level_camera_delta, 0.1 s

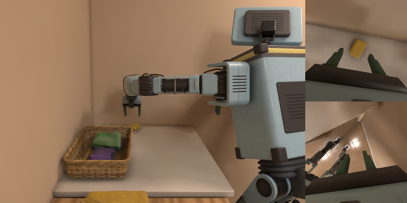R 410 388 1475, 1 100 0, 12 0 99, 40. L -113 430 1512, 2 94 35, 100 -2 -1, 75. Base. Camera 1337, 1 22 97, 100 -3 0

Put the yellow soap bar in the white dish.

R500500500 L510507508501529501500 B500500500
